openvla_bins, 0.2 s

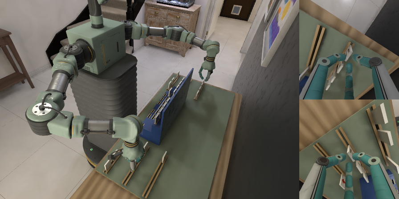R -68 277 757, 0 76 65, -2 -65 76, 20, tips 0 -17 146, 16 9 147, -16 9 147. L 417 -159 1274, 0 76 65, 86 -33 40, 20, tips 0 18 147, 16 -9 147, -15 -9 146. Base. Camera 804, 4 -74 -67

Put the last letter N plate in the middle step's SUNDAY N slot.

128 130 131 128 128 128 35 128 128 128 128 128 128 128 128 128 128 128 128 128 128 128 36 128 128 128 128 128 128 128 128 128 128 128 128
